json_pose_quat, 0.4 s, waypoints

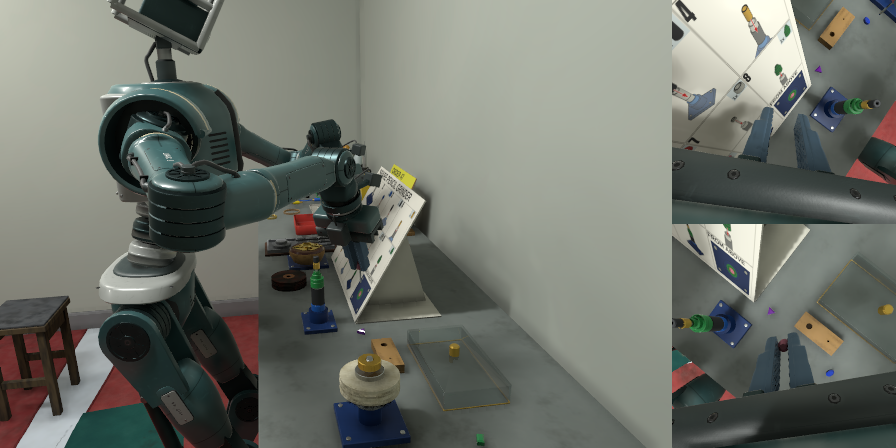R 390 -213 983, 23 31 -92, 82 -58 1, 10. L 400 22 1003, 24 -43 -87, -87 -50 0, 24. Base. Camera 294 -1113 1320, 6 96 -28, 100 -7 -3
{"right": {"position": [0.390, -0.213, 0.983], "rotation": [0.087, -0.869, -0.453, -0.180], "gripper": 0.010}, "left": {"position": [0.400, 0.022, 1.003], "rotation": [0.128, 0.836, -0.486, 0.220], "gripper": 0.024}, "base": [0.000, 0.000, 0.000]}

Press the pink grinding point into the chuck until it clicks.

{"right": {"position": [0.335, -0.133, 1.017], "rotation": [0.117, -0.769, -0.608, -0.156], "gripper": 0.000}}
